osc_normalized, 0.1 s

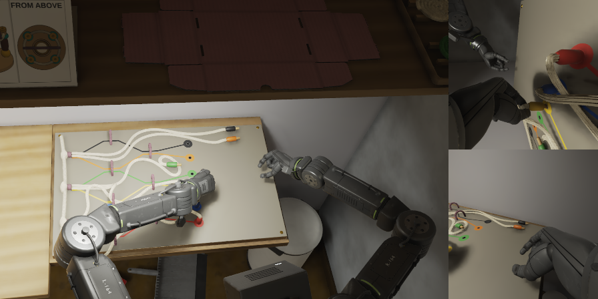R 591 -255 51, 8 57 -82, 99 -14 0, 13, tips 12 21 104, 13 57 105, 5 37 62, -8 34 55, -18 33 50. L 594 -57 46, 70 1 -72, 0 100 1, 0, tips 11 -34 104, 14 -45 105, 5 -37 58, -8 -35 50, -18 -34 46. Base. Camera -134 275 1385, 50 -27 -82, -28 -95 14

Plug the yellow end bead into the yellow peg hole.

[0.000, 0.000, 0.000, 0.000, 0.000, 0.000, 0.69, 0.000, 0.000, 0.000, 0.000, 0.000, 0.000, 0.000, 0.000, 0.000, 0.000, 0.000, 0.000, 0.000, 0.000, 0.000, -0.024, -0.006, 0.028, -0.021, 0.042, 0.042, 0.67, 0.004, 0.007, 0.001, 0.001, -0.010, -0.002, 0.000, 0.000, 0.000, 0.000, 0.000, 0.000, 0.000, 0.000, 0.000, 0.000, 0.000, 0.000]
